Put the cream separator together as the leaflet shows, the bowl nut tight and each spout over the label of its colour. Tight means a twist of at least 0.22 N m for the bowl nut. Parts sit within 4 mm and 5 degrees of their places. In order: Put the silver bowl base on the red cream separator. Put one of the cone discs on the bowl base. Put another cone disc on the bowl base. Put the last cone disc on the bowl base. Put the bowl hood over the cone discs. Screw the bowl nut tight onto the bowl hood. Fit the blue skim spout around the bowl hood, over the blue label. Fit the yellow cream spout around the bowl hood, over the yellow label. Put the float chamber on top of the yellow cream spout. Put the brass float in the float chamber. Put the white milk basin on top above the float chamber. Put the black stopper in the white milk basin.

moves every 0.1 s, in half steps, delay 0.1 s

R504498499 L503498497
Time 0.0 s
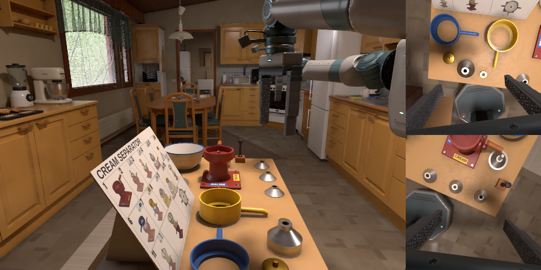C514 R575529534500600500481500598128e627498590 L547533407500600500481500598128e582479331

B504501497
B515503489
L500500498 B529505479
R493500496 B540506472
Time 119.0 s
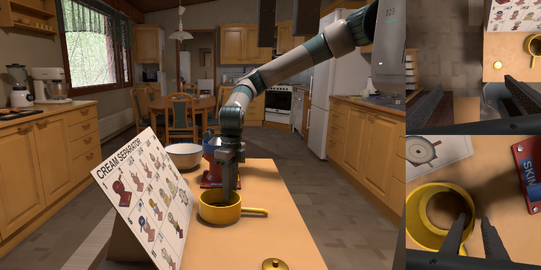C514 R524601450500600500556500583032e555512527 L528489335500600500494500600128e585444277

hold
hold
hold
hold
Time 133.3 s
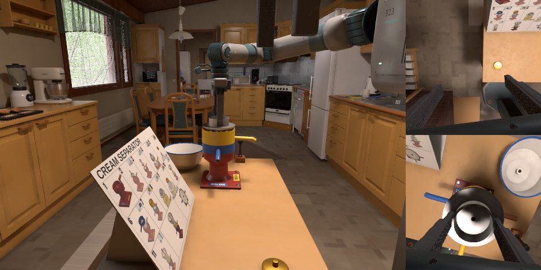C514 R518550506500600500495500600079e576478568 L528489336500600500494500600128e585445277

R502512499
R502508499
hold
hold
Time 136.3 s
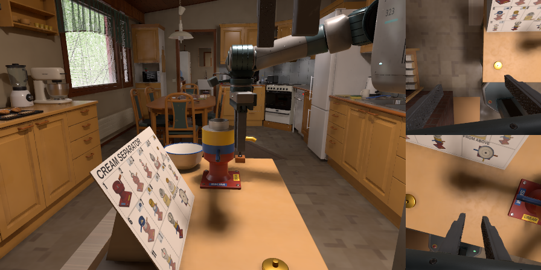C514 R531558439500600500495500600033e544491522 L528489335500600500494500600128e585444277

R531562367
R529562366
R529562366
R529564366
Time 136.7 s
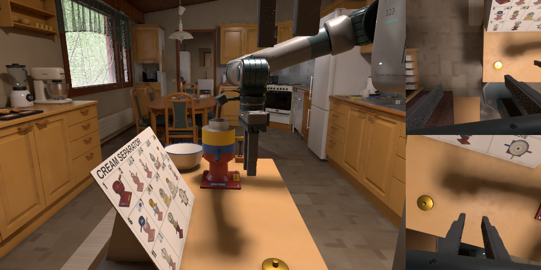C514 R536570414500600501495499600033e540501496 L528489335500600500494500600128e585444277

R529562366
R529562368
R528564370
R529568377
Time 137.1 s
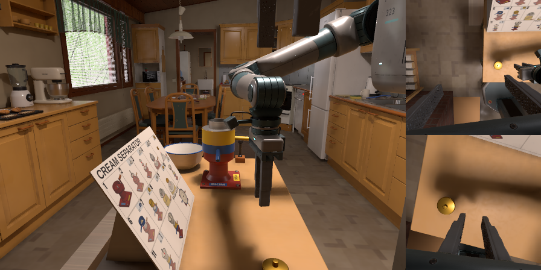C514 R540580393500600501495499600033e542507474 L528489335500600500494500600128e585444277

R522568399
R515566434
R508552467e525532460
R504532488
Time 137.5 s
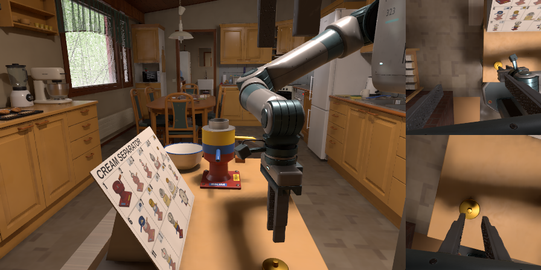C514 R543591377500600501495499600033e547512461 L528489335500600500494500600128e585444277

hold
hold
hold
R501498502500500500500
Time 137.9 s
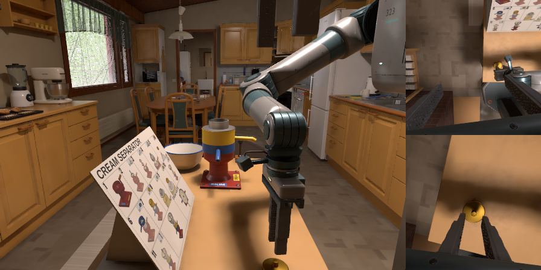C514 R543594376500600500495500600033e548514460 L528489335500600500494500600128e585444277

hold
hold
R501512504
R502528506
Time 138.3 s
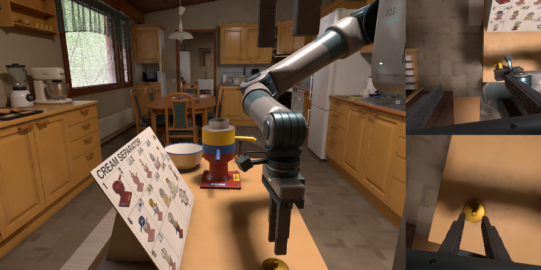C514 R543594376500600500495500600033e548514460 L528489335500600500494500600128e585444277

R504546505
R503556503
R501554504
R501544504
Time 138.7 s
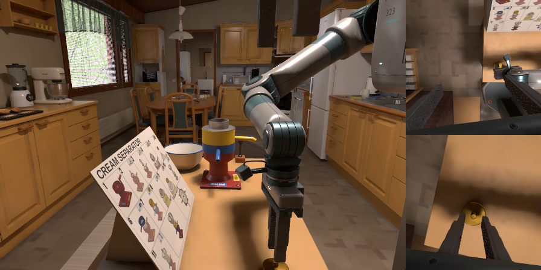C514 R543601376500600500495500600033e550517460 L528489335500600500494500600128e585444277

R501526502
hold
hold
R503500501
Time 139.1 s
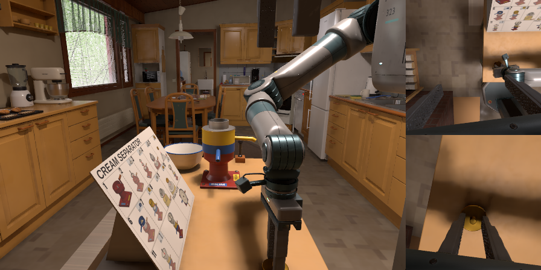C514 R543606376500600500495500600033e552519459 L528489335500600500494500600128e585444277

R503498501500500500466
hold
hold
hold
